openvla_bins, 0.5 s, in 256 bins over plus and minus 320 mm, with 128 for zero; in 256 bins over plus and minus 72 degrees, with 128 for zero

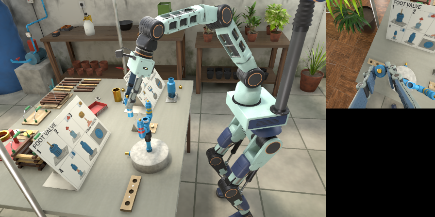R -132 -28 902, -33 87 36, -43 -48 77, 28. Base. Camera 915, -6 -83 -56

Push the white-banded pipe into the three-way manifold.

142 111 167 128 133 132 45 128 128 128
